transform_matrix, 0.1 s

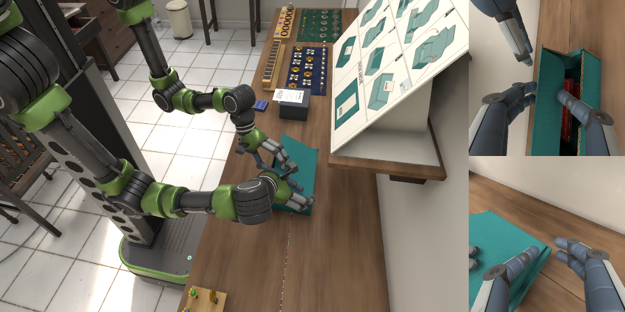R 626 -113 923, 65 37 -66, 56 -82 9, 24, tips 0 -21 145, 12 20 147, -12 20 147. L 547 -25 910, 76 -45 -48, -53 1 -85, 30, tips 0 24 146, 12 -22 146, -12 -24 147. Base. Camera 599 -549 1581, -22 62 -76, 97 23 -9
right matrix: 0.510 0.562 0.652 0.626 0.432 -0.822 0.371 -0.113 0.744 0.092 -0.662 0.923; gripper: 0.024; thumb: 0.000 -0.021 0.145; index: 0.012 0.020 0.147; middle: -0.012 0.020 0.147
left matrix: -0.384 -0.530 0.756 0.547 -0.894 0.011 -0.447 -0.025 0.229 -0.848 -0.478 0.910; gripper: 0.030; thumb: 0.000 0.024 0.146; index: 0.012 -0.022 0.146; middle: -0.012 -0.024 0.147
base: 0.000 0.000 0.000

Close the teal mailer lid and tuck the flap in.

right matrix: 0.509 0.566 0.649 0.619 0.437 -0.819 0.372 -0.091 0.742 0.095 -0.664 0.910; thumb: 0.000 -0.022 0.146
left matrix: -0.384 -0.531 0.755 0.543 -0.895 0.013 -0.446 -0.024 0.227 -0.847 -0.480 0.901; gripper: 0.016; thumb: 0.000 0.023 0.145; index: 0.012 -0.018 0.146; middle: -0.012 -0.023 0.147
